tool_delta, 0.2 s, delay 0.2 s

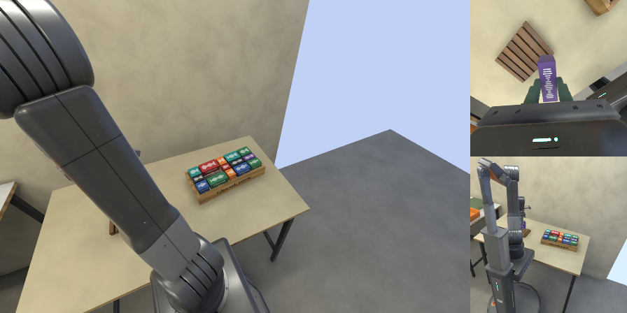R -364 573 378, 0 100 -1, 97 0 -24, 32. Base. Camera 769, 0 70 72, 100 0 0

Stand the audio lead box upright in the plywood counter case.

R596568499499501535498 B500500500
